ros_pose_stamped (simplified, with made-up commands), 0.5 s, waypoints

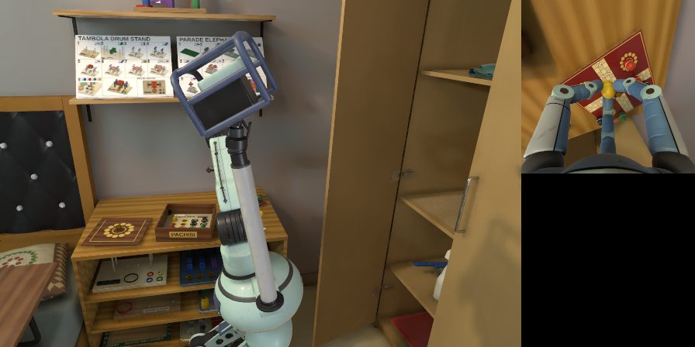R -69 -638 98, -4 -23 -97, -66 -72 20, 17, tips 0 -17 145, 15 8 145, -14 8 146. Base. Camera 86 1085 858, -18 -91 -36, -98 19 1
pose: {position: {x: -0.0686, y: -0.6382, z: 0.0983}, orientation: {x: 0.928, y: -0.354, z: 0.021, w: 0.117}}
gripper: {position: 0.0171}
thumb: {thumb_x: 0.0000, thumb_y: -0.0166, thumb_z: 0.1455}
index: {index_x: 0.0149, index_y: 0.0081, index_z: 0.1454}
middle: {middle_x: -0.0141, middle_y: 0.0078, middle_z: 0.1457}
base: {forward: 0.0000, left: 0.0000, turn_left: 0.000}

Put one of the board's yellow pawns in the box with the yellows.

pose: {position: {x: 0.0903, y: -0.5302, z: 0.1093}, orientation: {x: 0.924, y: -0.363, z: 0.020, w: 0.115}}
gripper: {position: 0.0021}
thumb: {thumb_x: 0.0000, thumb_y: -0.0084, thumb_z: 0.1415}
index: {index_x: 0.0049, index_y: 0.0023, index_z: 0.1405}
middle: {middle_x: -0.0040, middle_y: 0.0019, middle_z: 0.1406}
base: {forward: 0.0001, left: 0.0000, turn_left: 0.000}
